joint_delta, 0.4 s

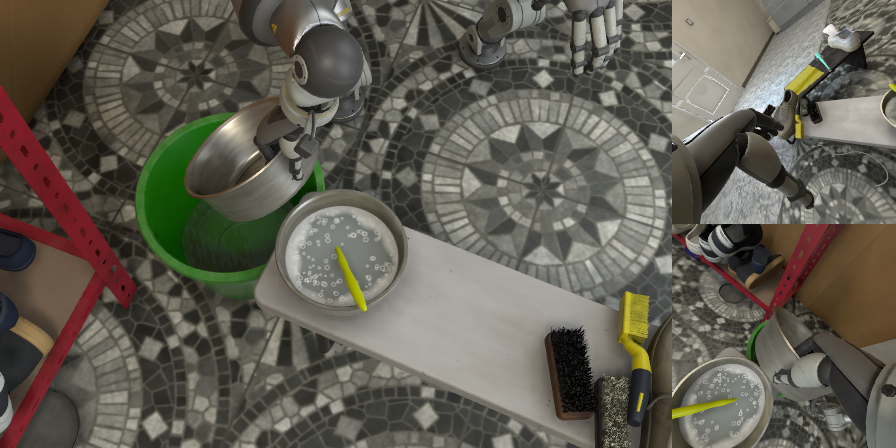R joints 31 23 3 109 7 -98 140, 505 -363 186, 31 16 -94, -64 -69 -33, 0, tips 14 40 105, 18 50 106, 2 48 105, -10 47 101, -23 51 91. L joints 43 -2 -49 124 -33 -92 38, 542 -51 334, 0 0 -100, -100 0 0, 81, tips 13 10 103, 18 -89 104, 3 -89 105, -11 -90 102, -24 -88 86. Torso joints 21. Camera 971 -497 1052, -40 16 -90, 40 92 -1

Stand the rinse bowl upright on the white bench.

R533524385495405506450500t503541471i498472484m502488495r500498499l500499500
